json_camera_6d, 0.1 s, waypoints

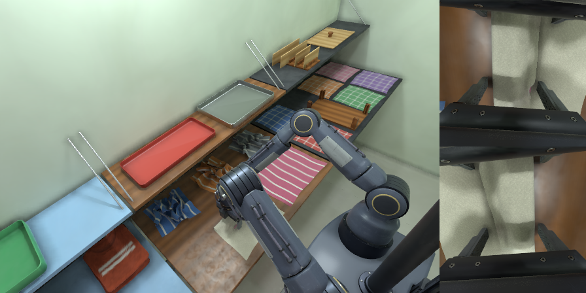R 129 267 1154, 10 72 69, -72 -43 55, 92. L 50 329 1100, 10 72 69, 71 43 -55, 92. Base. Camera 1013, -10 -72 -69
{"right": {"position": [0.129, 0.267, 1.154], "rotation": [-0.691, 0.547, -0.472, -0.715, -0.425, 0.554], "gripper": 0.092}, "left": {"position": [0.050, 0.329, 1.100], "rotation": [0.692, -0.548, 0.470, 0.715, 0.430, -0.552], "gripper": 0.092}, "base": [0.000, 0.000, 0.000]}

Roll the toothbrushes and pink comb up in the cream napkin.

{"right": {"position": [0.129, 0.269, 1.157], "rotation": [-0.691, 0.547, -0.472, -0.716, -0.430, 0.550], "gripper": 0.087}, "left": {"position": [0.050, 0.331, 1.102], "rotation": [0.693, -0.547, 0.470, 0.715, 0.433, -0.549], "gripper": 0.086}, "base": [0.000, 0.000, 0.000]}
